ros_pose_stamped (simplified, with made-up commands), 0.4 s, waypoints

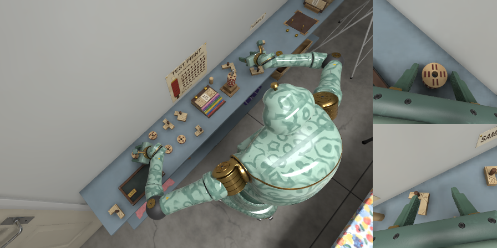R 589 -331 129, 79 -10 -61, -12 -99 0, 67. L 510 523 20, 54 55 -64, 71 -70 0, 66. Base. Camera 29 382 1182, 36 -15 -92, -57 -82 -9
right_pose: {position: {x: 0.5888, y: -0.3312, z: 0.1291}, orientation: {x: 0.896, y: -0.055, z: 0.440, w: 0.026}}
right_gripper: {position: 0.0669}
left_pose: {position: {x: 0.5096, y: 0.5226, z: 0.0200}, orientation: {x: -0.837, y: -0.349, z: -0.389, w: 0.164}}
left_gripper: {position: 0.0665}
base: {forward: 0.0000, left: 0.0000, turn_left: 0.000}

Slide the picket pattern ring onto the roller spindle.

right_pose: {position: {x: 0.5884, y: -0.3310, z: 0.1289}, orientation: {x: 0.896, y: -0.048, z: 0.441, w: 0.024}}
left_pose: {position: {x: 0.5095, y: 0.5221, z: 0.0202}, orientation: {x: -0.838, y: -0.345, z: -0.391, w: 0.162}}
left_gripper: {position: 0.0425}
base: {forward: 0.0002, left: 0.0003, turn_left: 0.000}
